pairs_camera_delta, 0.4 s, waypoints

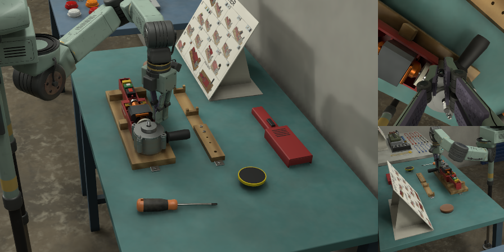R -85 -32 1624, -3 84 55, 78 36 -51, 8. Base. Camera 974, 3 -83 -55

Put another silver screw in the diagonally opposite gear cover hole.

position x=+2 y=+2 z=-3 rotation rx=-1.4 ry=+40.8 rz=+26.9 grip=-8 | base forward=+0 left=+0 turn_left=+0.0
